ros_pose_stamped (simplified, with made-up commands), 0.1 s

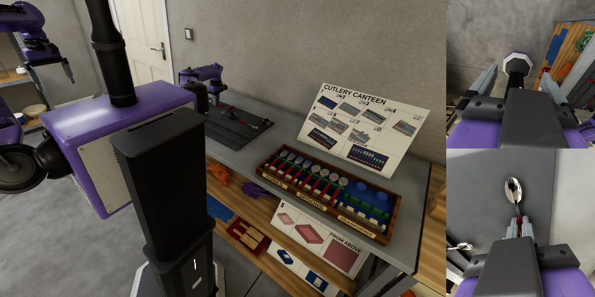R 423 -728 882, -1 0 -100, 4 -100 0, 11. L 523 38 1182, 0 0 -100, 0 -100 0, 94. Base. Camera -465 210 1486, 52 -60 -60, -74 -67 3
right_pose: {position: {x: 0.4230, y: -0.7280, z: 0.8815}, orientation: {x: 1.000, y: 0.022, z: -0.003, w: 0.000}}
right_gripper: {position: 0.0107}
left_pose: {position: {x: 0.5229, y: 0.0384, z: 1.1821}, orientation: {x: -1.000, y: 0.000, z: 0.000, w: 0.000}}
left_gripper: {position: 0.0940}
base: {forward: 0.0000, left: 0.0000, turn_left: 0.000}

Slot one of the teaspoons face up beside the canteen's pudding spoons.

right_pose: {position: {x: 0.4230, y: -0.7278, z: 0.8980}, orientation: {x: 1.000, y: 0.023, z: -0.003, w: 0.000}}
right_gripper: {position: 0.0000}
left_pose: {position: {x: 0.5228, y: 0.0386, z: 1.1821}, orientation: {x: -1.000, y: 0.000, z: 0.000, w: 0.000}}
base: {forward: -0.0002, left: 0.0000, turn_left: 0.000}
